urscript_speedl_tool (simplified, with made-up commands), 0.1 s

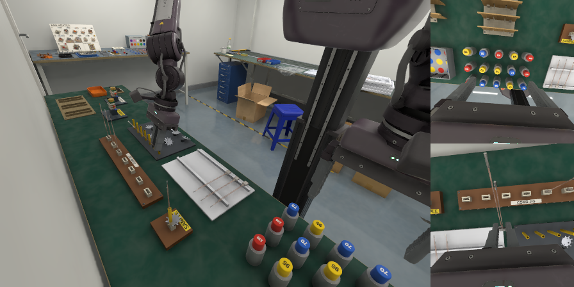R -163 347 506, -24 95 -21, -65 0 76, 14. L 208 214 167, 0 100 0, -66 0 76, 110. Base. Camera 430, 3 54 84, 100 -6 0

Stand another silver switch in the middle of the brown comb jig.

right: speedl(in_tool([0.110, 0.147, 0.107, 0.03, 1.16, -0.05]), a=5)
right: rq_move(234)
left: speedl(in_tool([0.000, 0.000, 0.000, 0.00, 0.00, 0.00]), a=5)
left: rq_move(0)
set_base([0.000, 0.000, 0.00])
